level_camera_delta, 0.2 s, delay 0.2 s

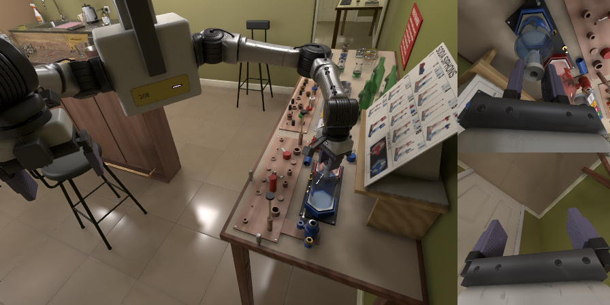R -301 266 287, 0 100 0, 90 0 44, 94. L 252 538 554, 0 100 0, -35 0 93, 29. Base. Camera 751, -7 65 76, 99 10 0

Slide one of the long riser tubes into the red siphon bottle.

R500500500 L500500500500500500513
